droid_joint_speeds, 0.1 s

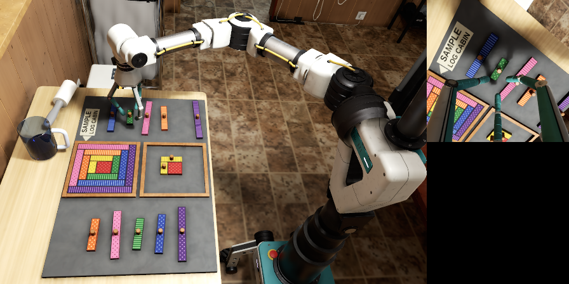R joints 90 53 -84 84 87 -92 -154, 659 -398 69, -1 1 -100, -100 -9 1, 45, tips 0 -29 200, 25 15 200, -25 15 199. Torso joints 288. Base. Camera 530 456 953, -13 -63 -77, -99 7 11

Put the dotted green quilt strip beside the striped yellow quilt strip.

[-0.01, -0.02, 0.01, -0.06, -0.01, 0.01, -0.03, 0.74, 0.000, 0.000, 0.000, 0.000, 0.000, 0.000, 0.000, 0.000, 0.000, 0.000, 0.000, 0.000, 0.00]
